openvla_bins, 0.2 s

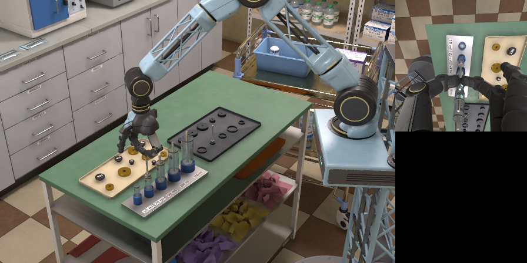R -180 78 1941, 3 85 53, -75 -32 57, 0, tips 0 -14 159, 30 95 176, 0 9 161, -30 95 176. Camera 1300, 0 -85 -53

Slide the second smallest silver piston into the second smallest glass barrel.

128 146 138 128 128 128 0 128 128 128 128 128 128 128 128 128 128 128 128
